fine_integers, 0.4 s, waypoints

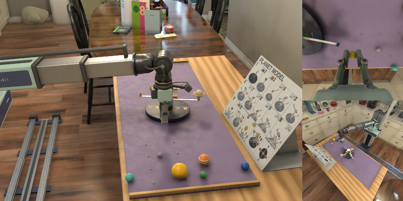R 798 -178 106, 0 -1 -100, 0 -100 1, 21. Camera 594 -1371 819, 12 88 -47, 99 -14 -2
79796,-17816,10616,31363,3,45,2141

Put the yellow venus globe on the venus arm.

78376,-1250,16404,31401,-3,30,28
